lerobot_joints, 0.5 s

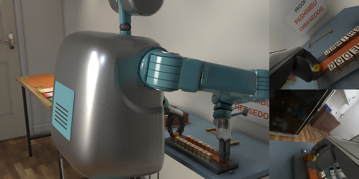R joints 88 16 -107 86 98 -103 -151, 399 -143 46, -2 -1 -100, -72 -70 3, 23, tips 16 27 124, 24 65 125, 7 66 125. L joints 41 42 -71 133 5 -95 81, 397 148 46, 3 0 -100, -99 -10 -3, 23, tips 15 -27 124, 24 -66 125, 6 -65 125. Torso joints 256. Base. Camera -433 -982 589, 47 85 -24, 87 -49 -3
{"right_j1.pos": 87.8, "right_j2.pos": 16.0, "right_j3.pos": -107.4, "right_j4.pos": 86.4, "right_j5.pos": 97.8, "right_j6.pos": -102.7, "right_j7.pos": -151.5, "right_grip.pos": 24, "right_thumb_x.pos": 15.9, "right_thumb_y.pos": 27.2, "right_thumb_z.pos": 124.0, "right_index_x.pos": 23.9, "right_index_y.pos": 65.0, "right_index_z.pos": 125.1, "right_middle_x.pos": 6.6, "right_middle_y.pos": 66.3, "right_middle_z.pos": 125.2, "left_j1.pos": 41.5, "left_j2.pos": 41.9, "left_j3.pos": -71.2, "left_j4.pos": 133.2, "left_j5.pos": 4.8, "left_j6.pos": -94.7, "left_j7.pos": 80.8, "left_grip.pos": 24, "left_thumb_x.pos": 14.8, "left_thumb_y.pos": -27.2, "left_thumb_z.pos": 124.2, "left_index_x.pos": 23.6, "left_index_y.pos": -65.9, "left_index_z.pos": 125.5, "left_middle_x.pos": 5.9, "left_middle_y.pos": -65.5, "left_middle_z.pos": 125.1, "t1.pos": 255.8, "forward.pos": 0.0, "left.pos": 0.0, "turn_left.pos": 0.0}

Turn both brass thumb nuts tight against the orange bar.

{"right_j1.pos": 82.7, "right_j2.pos": 29.0, "right_j3.pos": -98.5, "right_j4.pos": 83.6, "right_j5.pos": 112.7, "right_j6.pos": -87.1, "right_j7.pos": -115.5, "right_grip.pos": 8, "right_thumb_x.pos": 15.9, "right_thumb_y.pos": 38.2, "right_thumb_z.pos": 122.1, "right_index_x.pos": 22.9, "right_index_y.pos": 58.7, "right_index_z.pos": 124.7, "right_middle_x.pos": 5.7, "right_middle_y.pos": 60.1, "right_middle_z.pos": 123.7, "left_j1.pos": 56.7, "left_j2.pos": 59.2, "left_j3.pos": -81.0, "left_j4.pos": 127.4, "left_j5.pos": 36.7, "left_j6.pos": -46.3, "left_j7.pos": 31.0, "left_grip.pos": 8, "left_thumb_x.pos": 16.0, "left_thumb_y.pos": -38.2, "left_thumb_z.pos": 122.1, "left_index_x.pos": 23.0, "left_index_y.pos": -59.6, "left_index_z.pos": 124.4, "left_middle_x.pos": 5.9, "left_middle_y.pos": -61.5, "left_middle_z.pos": 124.1, "t1.pos": 257.2, "forward.pos": 0.0, "left.pos": 0.2, "turn_left.pos": 0.0}
